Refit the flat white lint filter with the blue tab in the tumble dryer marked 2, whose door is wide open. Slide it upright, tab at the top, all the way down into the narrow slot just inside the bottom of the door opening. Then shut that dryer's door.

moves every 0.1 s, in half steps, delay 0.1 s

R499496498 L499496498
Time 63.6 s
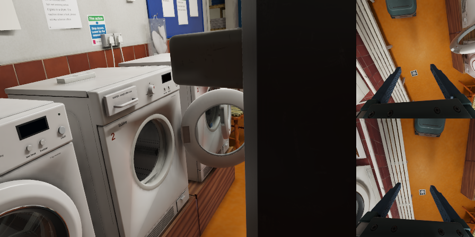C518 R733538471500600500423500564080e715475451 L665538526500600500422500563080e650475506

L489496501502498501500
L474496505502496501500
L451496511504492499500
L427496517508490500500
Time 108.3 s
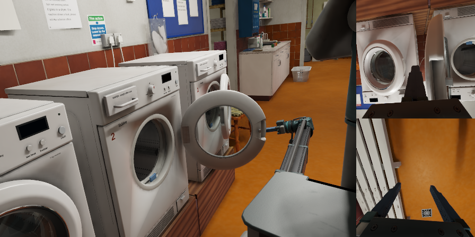C518 R733693470500600500423500564080e716629451 L598646595417525549449500414000e638629543

L445496408500482500500
L439496400500484500500
L437496399500488500500
L433496398501492498500
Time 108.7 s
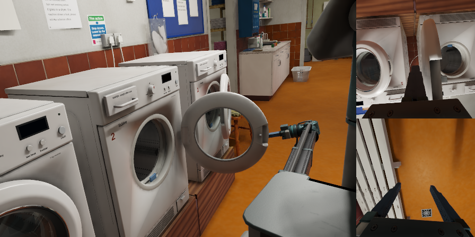C518 R733693471500600500423500564080e715629451 L595646574411525539460500409000e638629530

L432496402
L429496405
L429496407498500499500
L424496410
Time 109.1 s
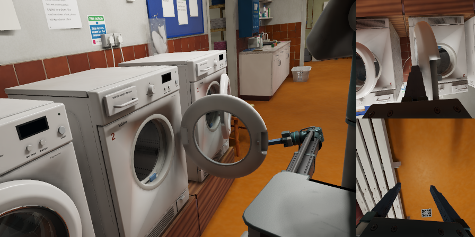C518 R733693471500600500423500564080e715629451 L588646551410525537462500407000e631629509

L430500410
L449500409
R502498499 L451500409
R500498500 L444498413500498500500
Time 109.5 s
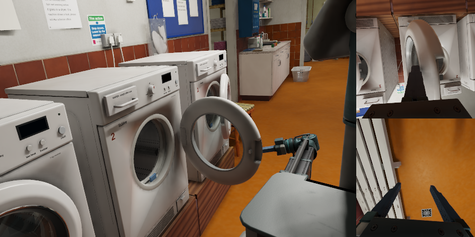C518 R733692470500600500424500564080e715629452 L573645532411525537462500408000e617629489

L434498417500496500500
L427498419500494500500
R496496501 L420496423500492500500
L416496430500488500500
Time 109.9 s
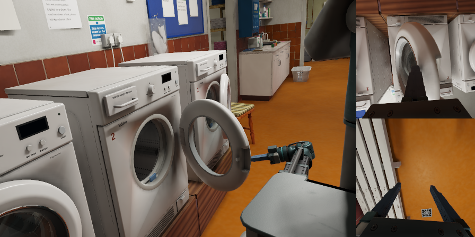C518 R733692471500600500423500564080e716629452 L558646514410525534465500406000e604629472

L415496434500486500500
R500496500 L411498440500484500500
L407498445500482500500
L404498450500478500500
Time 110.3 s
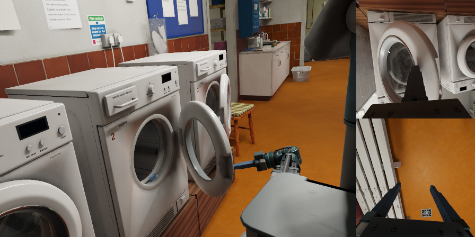C518 R733692471500600500423500564080e716629452 L539646500406525524475500403000e589629462

R501496498 L400496455500474500500
L401496462500474500500
L399496467500476500500
L396496473500478500500
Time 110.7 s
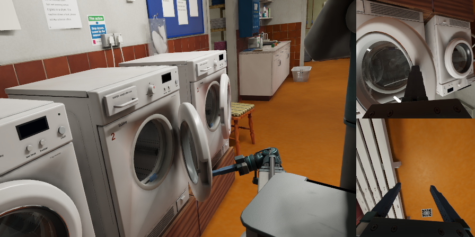C518 R733692471500600500423500564080e716629452 L517646490404525506493499400000e573629462

L396496477500480500500
L397496483500484500500
L396498492500488500500
L395498497
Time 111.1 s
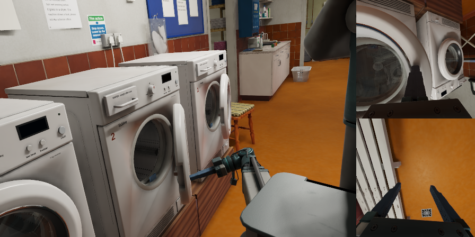C518 R733692471500600500423500564080e716629452 L497646486403525494506499400000e556629465

L398496502502502501500
L396496506502510501500
L401498514500514500500
L410498516500518500500
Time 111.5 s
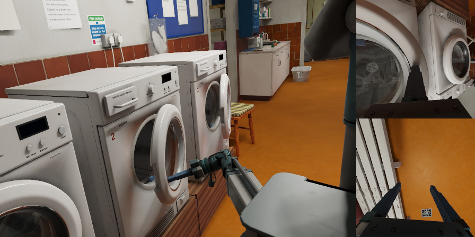C518 R733692471500600500423500564080e716629452 L471646487403526495505500400000e538629465

L424496518500520500500
L441496517500520500500
L452496516500518500500
L461496514502516501500
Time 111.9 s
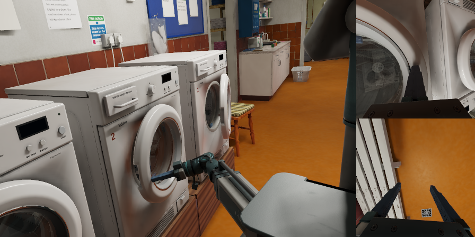C518 R733692471500600500423500564080e716629452 L456646490404526508492499400000e525629462

L470498510502514501500
L474498509500514500500
L475498508500512500500
L474498509500512500500
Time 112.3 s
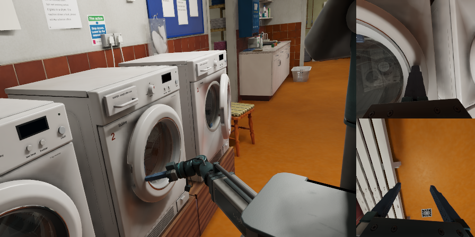C518 R733692471500600500423500564080e716629452 L450646492405526518481500402000e519629458

L470498512500510500500
L465498515
L462498516
L469498514500500500500
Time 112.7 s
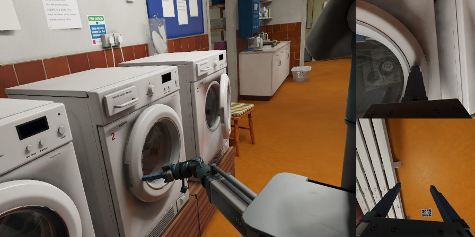C518 R733692471500600500423500564080e716629452 L447646493406526524475500403000e516629456

L498500499500500500510
L496500499500500500505
hold
R500496500
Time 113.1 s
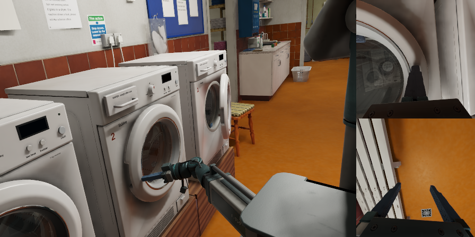C518 R733692471500600500423500564080e715629452 L447646493406526524475500403000e516629455

R498496499 L496498501
L499498502
L513502504501496498500
L534508503501494496500
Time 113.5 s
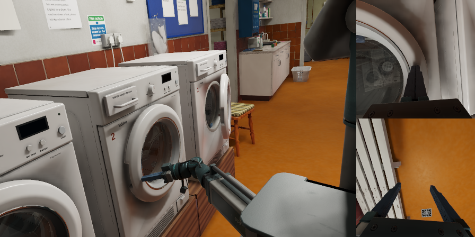C518 R732692471500600500423500564080e715629452 L447646493406526523476500403000e516629455

L560514500500490492500
R501498498 L580518496499488489540
L590518492499486489540
L584516488498486491540
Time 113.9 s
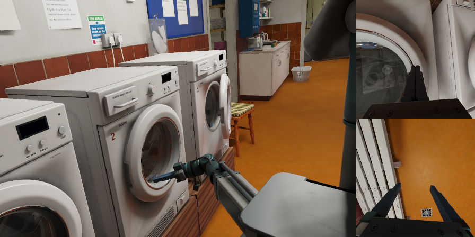C518 R733692471500600500423500564080e715629452 L461650494407532516483501401000e525629459

L563512489498490493540
L540506491499494496540
L518502495501496498540
L505500497501498498540
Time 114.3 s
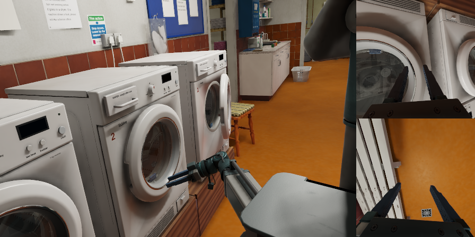C518 R733692471500600500423500564080e715629452 L474652492407536510490500401040e536629461

hold
hold
hold
hold
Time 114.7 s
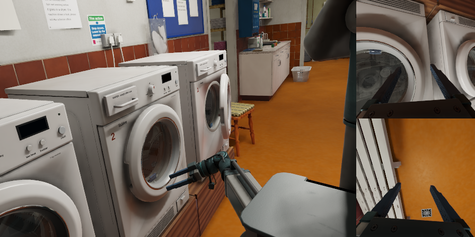C518 R733692471500600500423500564080e716629452 L474652492407536509490500400080e536629461

hold
hold
hold
hold
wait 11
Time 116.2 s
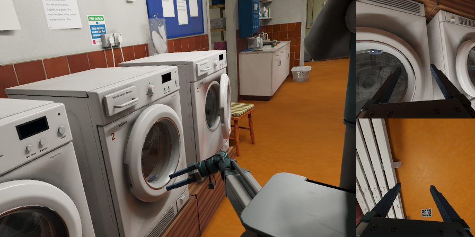C518 R733692471500600500423500564080e716629452 L474652492407536509490500400080e536629461

hold
hold
hold
hold
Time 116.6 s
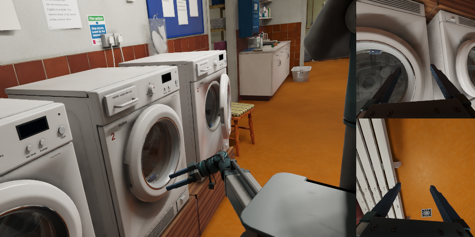C518 R733692471500600500423500564080e716629452 L474652492407536509490500400080e536629461

done
